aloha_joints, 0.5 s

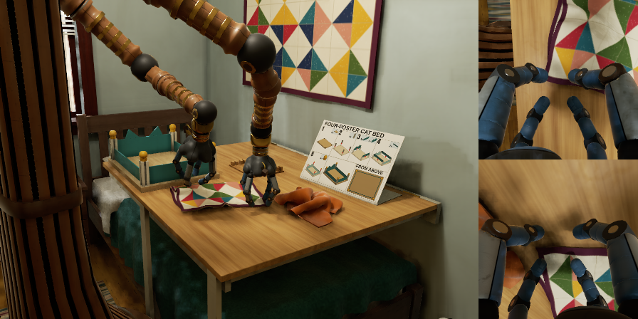R joints 52 62 -128 79 63 -51 -51, 590 -328 44, 0 0 -100, -13 99 0, 66, tips 0 -43 179, 43 1 179, 0 43 179, -43 0 179. L joints -15 46 -94 76 46 -99 -50, 386 -175 139, 7 37 -93, 83 49 26, 50, tips 0 35 179, 35 0 179, 0 -34 179, -35 0 179. Torso joints 672. Base. Camera -493 -1335 645, 67 69 -29, 72 -69 2
[-0.255, 0.804, -1.645, 1.324, 0.795, -1.732, -0.869, 0.25, 0.000, 0.035, 0.179, 0.035, 0.000, 0.179, 0.000, -0.034, 0.179, -0.035, 0.000, 0.179, 0.907, 1.084, -2.233, 1.372, 1.095, -0.892, -0.890, 0.34, 0.000, -0.043, 0.179, 0.043, 0.001, 0.179, 0.000, 0.043, 0.179, -0.043, 0.000, 0.179, 0.672, 0.000, 0.000, 0.000]

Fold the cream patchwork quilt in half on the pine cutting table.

[-0.255, 0.804, -1.645, 1.325, 0.794, -1.732, -0.868, 0.26, 0.000, 0.035, 0.179, 0.035, 0.000, 0.179, 0.000, -0.034, 0.179, -0.035, 0.000, 0.179, 0.892, 1.051, -2.233, 1.318, 1.093, -0.872, -0.911, 0.34, 0.000, -0.043, 0.179, 0.044, 0.000, 0.179, 0.000, 0.044, 0.179, -0.043, 0.000, 0.179, 0.672, 0.000, 0.000, 0.000]
